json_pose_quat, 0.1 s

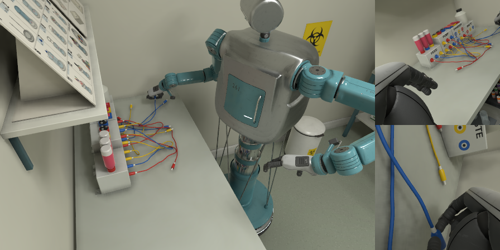R 185 -610 32, -31 -43 -85, 82 -58 -1, 2, tips 18 34 106, 19 58 108, 6 45 63. L 292 327 250, -18 -34 -92, -64 75 -15, 96, tips 15 12 123, 21 -106 124, 4 -106 125. Base. Camera 957 577 978, -51 -58 -64, -75 66 0
{"right": {"position": [0.185, -0.610, 0.032], "rotation": [0.123, 0.853, 0.444, -0.245], "gripper": 0.002, "thumb": [0.018, 0.034, 0.106], "index": [0.019, 0.058, 0.108], "middle": [0.006, 0.045, 0.063]}, "left": {"position": [0.292, 0.327, 0.250], "rotation": [0.143, 0.325, -0.926, 0.131], "gripper": 0.096, "thumb": [0.015, 0.012, 0.123], "index": [0.021, -0.106, 0.124], "middle": [0.004, -0.106, 0.125]}, "base": [0.000, 0.000, 0.000]}

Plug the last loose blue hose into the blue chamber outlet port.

{"right": {"position": [0.226, -0.586, 0.047], "rotation": [0.139, 0.792, 0.548, -0.228], "gripper": 0.000, "thumb": [0.018, 0.043, 0.102], "index": [0.020, 0.050, 0.103]}}
